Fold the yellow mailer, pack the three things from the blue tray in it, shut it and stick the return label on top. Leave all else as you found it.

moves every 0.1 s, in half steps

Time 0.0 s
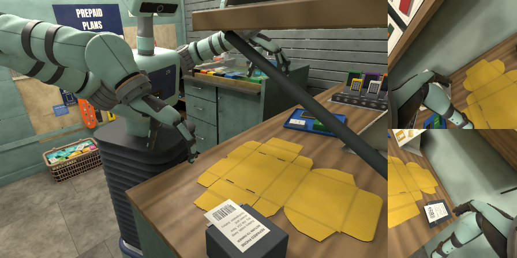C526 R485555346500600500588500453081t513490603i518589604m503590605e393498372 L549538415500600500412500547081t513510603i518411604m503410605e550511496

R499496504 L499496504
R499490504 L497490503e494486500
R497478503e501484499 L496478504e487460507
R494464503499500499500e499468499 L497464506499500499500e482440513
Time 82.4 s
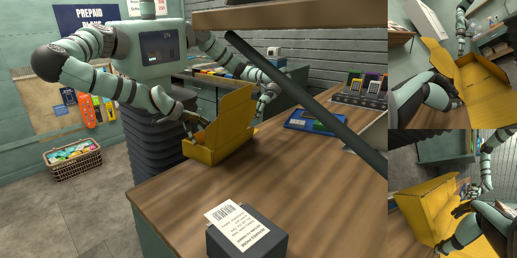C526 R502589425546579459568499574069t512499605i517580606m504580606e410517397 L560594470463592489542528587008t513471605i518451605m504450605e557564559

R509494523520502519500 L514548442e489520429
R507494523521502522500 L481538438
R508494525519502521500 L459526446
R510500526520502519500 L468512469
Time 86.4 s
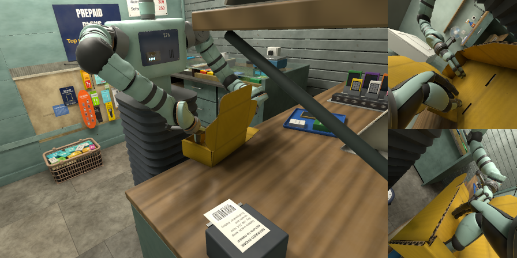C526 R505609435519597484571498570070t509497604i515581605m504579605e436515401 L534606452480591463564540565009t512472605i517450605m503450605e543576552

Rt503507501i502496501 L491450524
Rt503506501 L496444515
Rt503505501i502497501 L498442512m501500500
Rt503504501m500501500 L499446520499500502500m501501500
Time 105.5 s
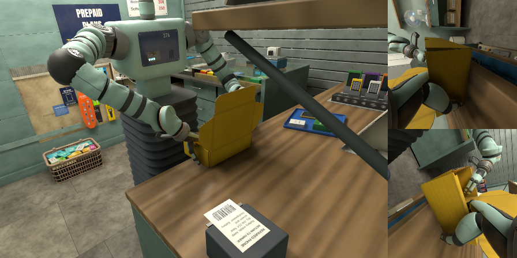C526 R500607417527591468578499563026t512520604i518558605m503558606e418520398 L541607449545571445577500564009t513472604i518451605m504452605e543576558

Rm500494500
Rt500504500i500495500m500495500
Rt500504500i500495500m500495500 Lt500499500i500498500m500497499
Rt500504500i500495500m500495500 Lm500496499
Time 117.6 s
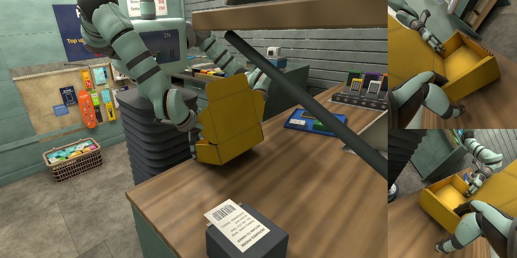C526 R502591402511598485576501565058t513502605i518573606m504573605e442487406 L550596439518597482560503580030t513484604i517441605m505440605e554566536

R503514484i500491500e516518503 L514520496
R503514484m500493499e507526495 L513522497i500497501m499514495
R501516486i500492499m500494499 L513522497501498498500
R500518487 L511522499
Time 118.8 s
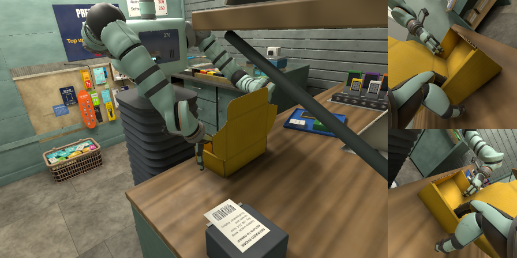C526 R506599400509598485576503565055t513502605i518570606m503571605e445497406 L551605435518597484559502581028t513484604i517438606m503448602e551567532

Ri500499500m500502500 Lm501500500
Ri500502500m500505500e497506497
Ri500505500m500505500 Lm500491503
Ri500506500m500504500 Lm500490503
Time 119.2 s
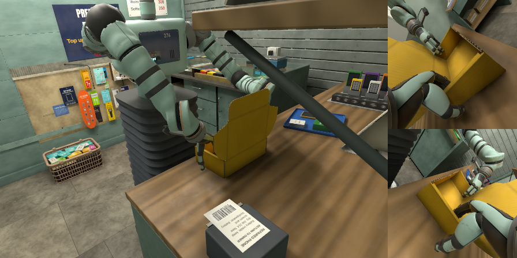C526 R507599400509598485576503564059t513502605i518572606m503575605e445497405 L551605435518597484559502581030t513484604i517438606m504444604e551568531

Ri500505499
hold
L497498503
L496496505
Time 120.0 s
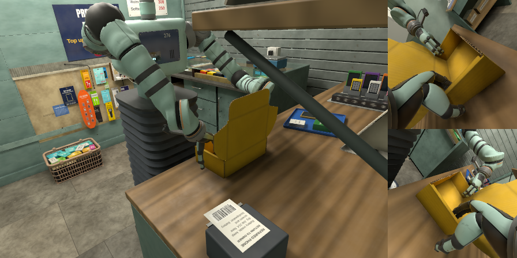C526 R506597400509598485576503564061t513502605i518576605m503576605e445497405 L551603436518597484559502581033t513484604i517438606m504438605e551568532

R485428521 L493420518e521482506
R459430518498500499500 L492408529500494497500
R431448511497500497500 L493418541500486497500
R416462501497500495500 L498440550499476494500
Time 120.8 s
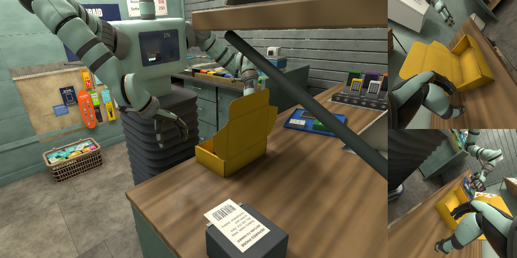C526 R478580402515597479577502563061t513502605i518576605m503576605e412479403 L551580455529595489532501595033t513484604i517438606m504438605e558563548

R407480497495500496500e399492513 L506480562501466493500e491508539
R406480495495500496500e384506519 L508478563499466492500
R411482495495500496500e385514527 L504480558499468492500
R444490499e430512520 L502486535501480496500
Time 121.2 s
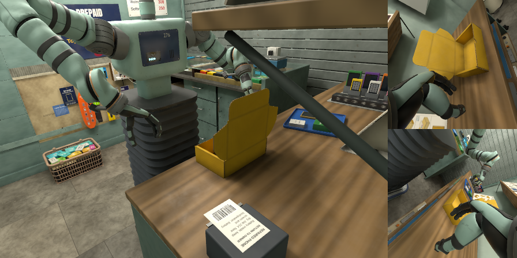C526 R457576401519595475578501563061t513502605i518576605m503576605e386480407 L553576469537593497506501600033t513484604i517438606m504438605e556565557

R482498500e481506505 L503494513501494498500
Re501498498
R503498500
hold
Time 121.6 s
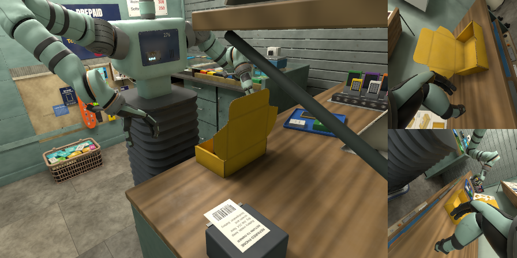C526 R456576401519595475577501563061t513502605i518576605m503576605e384480408 L553576469537593498505500600033t513484604i517438606m504438605e556564558

hold
hold
R495496503 L496498505
R495496503 L497498503
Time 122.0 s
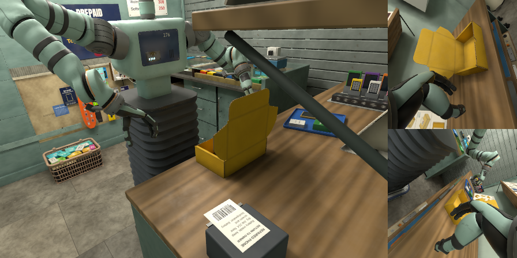C526 R456576401519595475577501563061t513502605i518576605m503576605e383480408 L553576470538593498505500600033t513484604i517438606m504438605e556565558

hold
hold
hold
B504508501
B511521501
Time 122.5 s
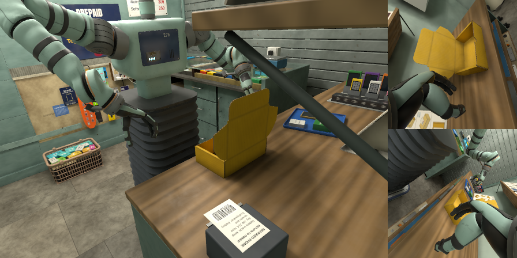C526 R456576401519595475577501563061t513502605i518576605m503576605e385480409 L553575470538592498505500600033t513484604i517438606m504438605e557565559

B517532502
B520538503
B519537502
B515528501
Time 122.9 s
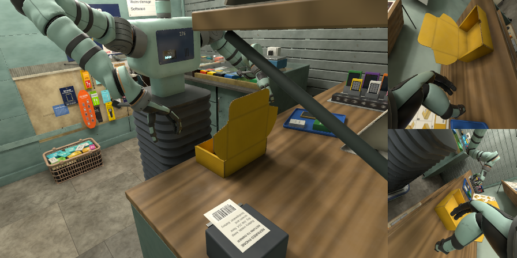C526 R476576405518595475577502564061t513502605i518576605m503576605e403480412 L573576475537593498504500600033t513484604i517438606m504438605e574564563

B507513501
hold
hold
hold
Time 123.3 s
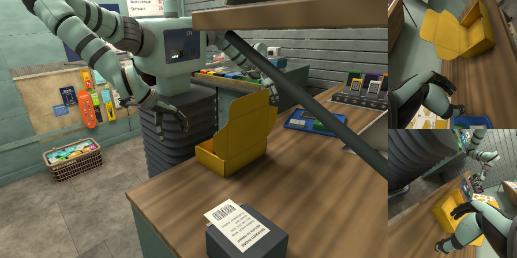C526 R477576406519595476577501564061t513502605i518576605m503576605e405480413 L574575475538593498504500600033t513484604i517438606m504438605e578565563

hold
R517496504499500502500
hold
hold
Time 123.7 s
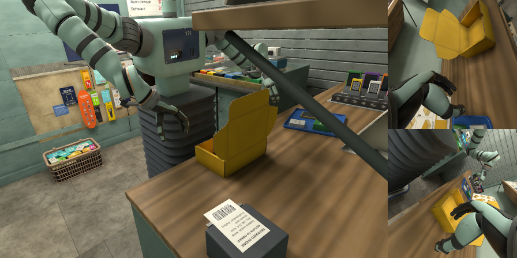C526 R479576406519595475577501564061t513502605i518576605m503576605e407480412 L576576475537593499504500600033t513484604i517438606m504438605e578564564

hold
hold
L528496531500502503500
L568500559502508510500t500503500i500497499m500497500
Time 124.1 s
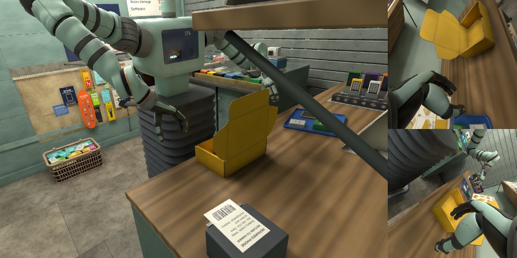C526 R478576405519595475577501564061t513502605i518576605m503576605e406480412 L578576478537593499505500600033t513484604i517438606m504438605e578563568

L582502555503514518500t500509500i500492499m500491500e515456572
L580502538505518525500t500514500i500486500m500486500e517460542
L576502521505520528500t500517500i500484500m500483500e521464515
L569500511504520527500t500516500i500485500m500484500e522470495
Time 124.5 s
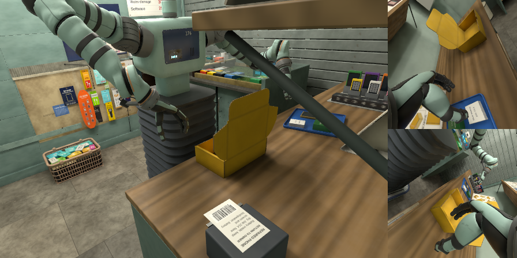C526 R479576406519595475577501564061t513502605i518576605m503576605e406480412 L595577487519598498518498598058t513496604i518425605m504425605e582554578

L572502510504522527500t500511500i500490500m500489500e524474481
L579504514505524525500i500494500e524476468
L587506520503526515500e523480460
L595510527501526508500e523482457
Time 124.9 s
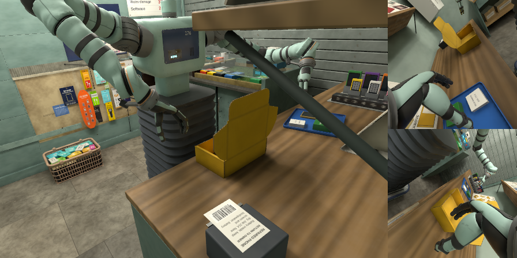C526 R479576406519595475577501564061t513502605i518576605m503576605e406480412 L613578490501600499536500593080t513507604i518414605m504415605e587548572

L594518531502524504500e521484450
L591524534501522498500
L582536539501522496500
L566546539503522497500
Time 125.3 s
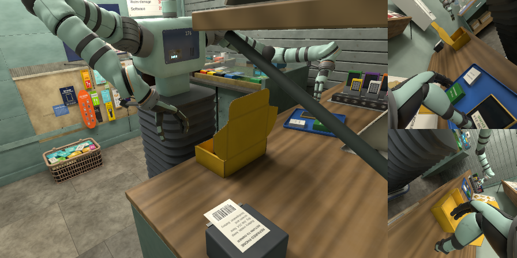C526 R479576406519595475577501564061t513502605i518576605m503576605e406480412 L633585497499600498553502585080t513507604i518414605m504414605e592545561

L536532525503514497500
hold
hold
hold
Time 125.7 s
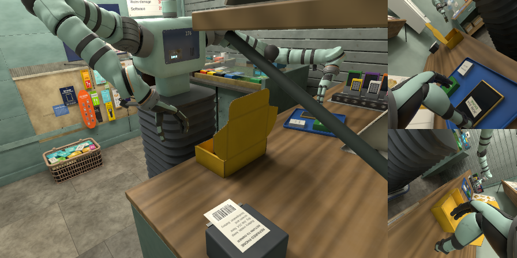C526 R479576406519595475577501564061t513502605i518576605m503576605e406480412 L638589500499600499558501581080t513507604i518414605m504414605e593543556

L495526503
L493556502
L493562499
L494558501
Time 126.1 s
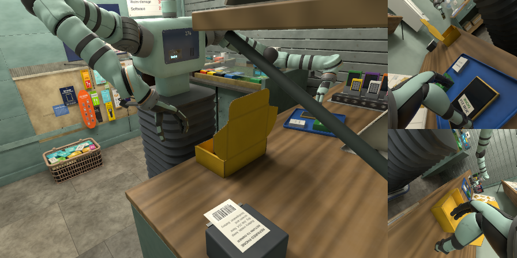C526 R479576406519595475577501564061t513502605i518576605m503576605e406480412 L637599500499600499558501582080t513507604i518414605m504414605e591547553

L496548502
L496536502
L499518502
hold
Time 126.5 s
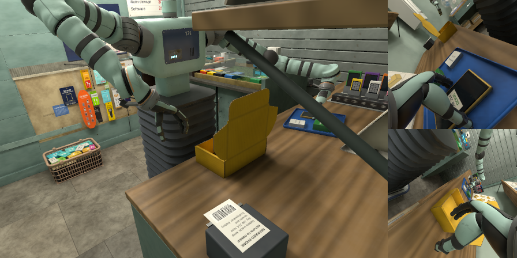C526 R479576406519595475577501564061t513502605i518576605m503576605e406480412 L637608500500600499558501582080t513507604i518414605m504414605e590548549

hold
Lt500496500i500503500m500503500
Lt500491500i500509500m500508500
Lt500487500i500512500m500512500
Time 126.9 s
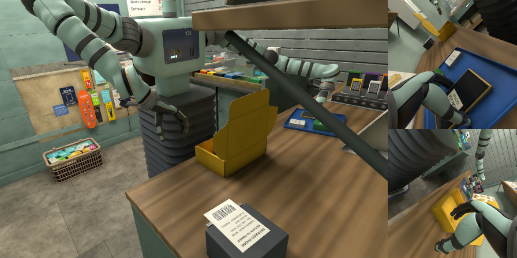C526 R479576406519595475577501564061t513502605i518576605m503576605e406480412 L637608500500600499558501582073t513503605i517418606m504417605e590548549

Lt500494500i500505500m500503500
Lt500495501
Lt500486501i500506501m500501500
Lt500479500i500512501m500506500
Li500513501
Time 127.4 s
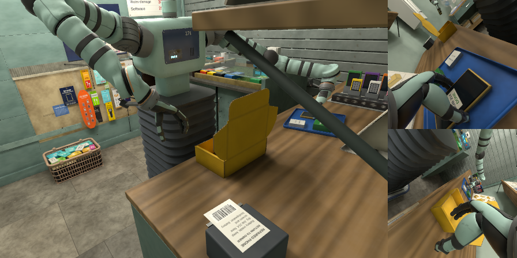C526 R479576406519595475577501564061t513502605i518576605m503576605e406480412 L637608500500600499558500582063t513497605i518422606m504422605e590548549

Lt501480499i500515501m500508500
Li499515500
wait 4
L500496500
hold
hold
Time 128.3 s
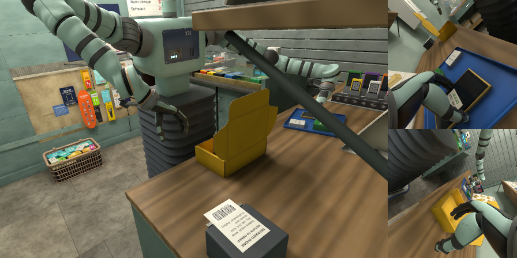C526 R479576406519595475577501564061t513502605i518576605m503576605e406480412 L637608500500600499558501582063t513498605i517422606m504422605e590548548

hold
L494452498500496500500
L485410490500492500500
L464408475500484500500
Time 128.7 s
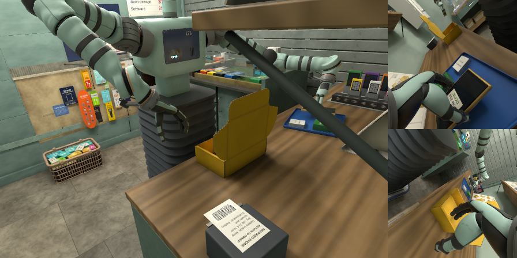C526 R479576406519595475577501564061t513502605i518576605m503576605e406480412 L636599499500600500555500583063t513498605i517423606m503422606e590548555

L444422461500474500500
L426440451499468502500
L417458447497466503500
L410474449497464503500
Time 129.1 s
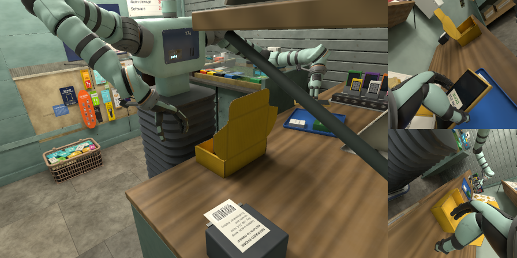C526 R479576406519595475577501564061t513502605i518576605m503576605e406480412 L619585487501600501531499595063t513498605i517423606m503422606e588550566

L406486450499464502500
L403490451499464502500
L403490451497466500500e484524494
L405490452497466500500e484528482
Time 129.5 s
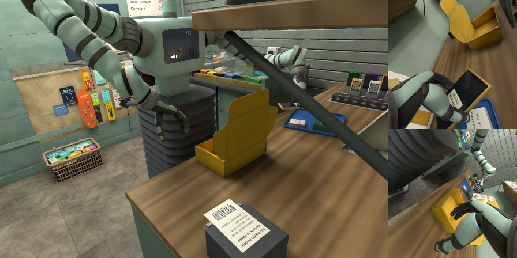C526 R479576406519595475577501564061t513502605i518576605m503576605e406480412 L598584476501600500504500600063t513498605i517423606m503422606e585554569

L405490452499466502500e487528469
L406492450499466502500e486530454
L408490452499464502500e482532443
L408490452499464502500e477534431
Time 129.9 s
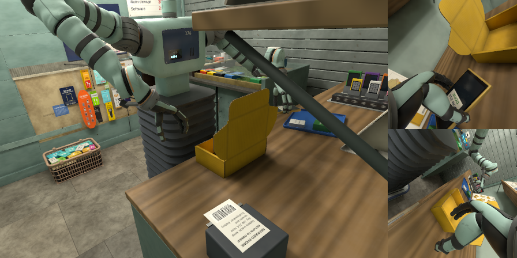C526 R479576406519595475577501564061t513502605i518576605m503576605e406480412 L578583465501600500477500597063t513498605i517423606m503422606e581561559

L406490453499466502500e467536421
L406490453499466502500
L408492452499466502500
L407492449500468500500
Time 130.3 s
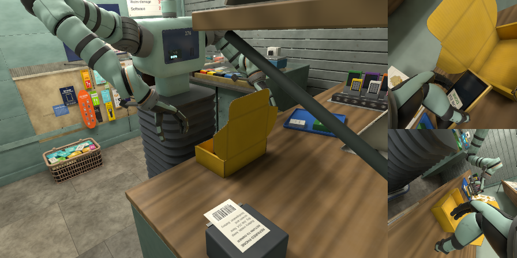C526 R479576406519595475577501564061t513502605i518576605m503576605e406480412 L560582455500600500455500589063t513498605i517423606m503422606e572568540

L410494446500472500500
L418498439498480499500
L423502433498488499500e461482416
L427506429499492502500e489456416
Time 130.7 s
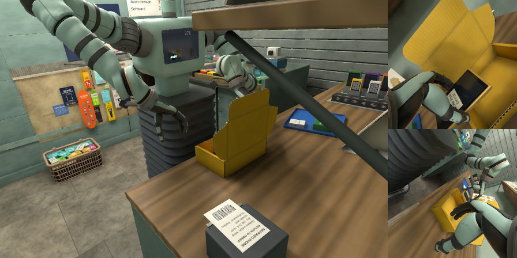C526 R478576406519595475577501564061t513502605i518576605m503576605e406480412 L538582438501600500440500580063t513498605i517423606m503422606e558570519

L434512429499494502500e482458422
L442530439499494502500e469472440
L452552452
L473574473
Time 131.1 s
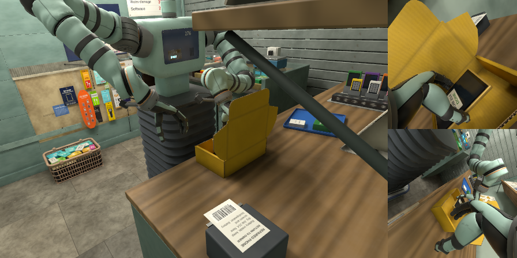C526 R479576405519595475577501564061t513502605i518576605m503576605e406480412 L526592425501600500437500578063t513498605i517423606m503422606e552563506

L494588495499500502500
L505578504
L505558504t500484500i500510501m500505500e503502505
L503530505t500495500i500503500m500502500e506498502
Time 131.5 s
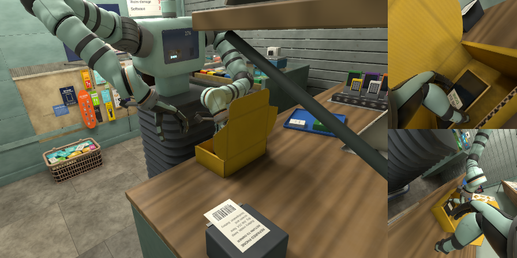C526 R479576406519595475577501564061t513502605i518576605m503576605e406480412 L526608425501600500437500578063t513498605i517422606m503422606e551565507

Lt500501500i500499500m500499500
Lt500501500i500499500m500499500
Lt500502500i500498500m500498500
Lt500502500i500498500m500497500
Lt500503500i500497500m500496500
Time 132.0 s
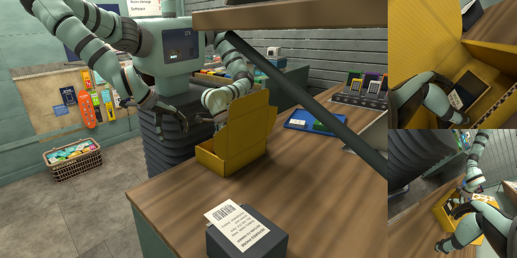C526 R479576406519595475577501564061t513502605i518576605m503576605e406480412 L526608425500600500437500578068t513501605i517420605m503420606e552565507

Lt500503500
Lt500503500i500498500
hold
L500498503
Lt500501500
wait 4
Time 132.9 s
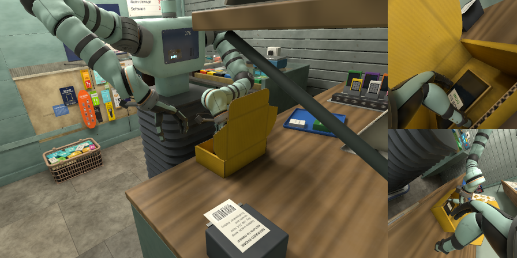C526 R479576406519595475577501564061t513502605i518576605m503576605e406480412 L526608425500600500437500578076t513505605i517417605m503417606e552565507

hold
hold
L500474503
L500446503
L502422504
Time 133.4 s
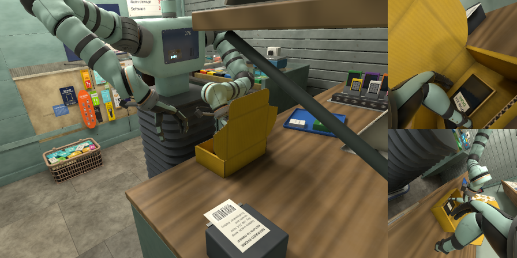C526 R479576406519595475577501564061t513502605i518576605m503576605e406480412 L526600425500600500437500578076t513505605i517417605m503417606e552564507

L506408508e502490488
L521416525500498500500e512498502
L540432546500494500500e518510523
L555456562501494498500e538510539
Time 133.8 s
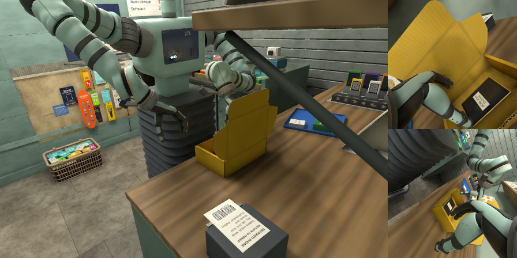C526 R479576406519595475577501564061t513502605i518576605m503576605e406480412 L532584432500600499435500576076t513505605i517417605m503416606e554565509

L566476571501494498500t500503500i500497500m500496500e554504550
L569488573501492498500e554506560
L573490569501492498500i500497500
L581492559503492500500
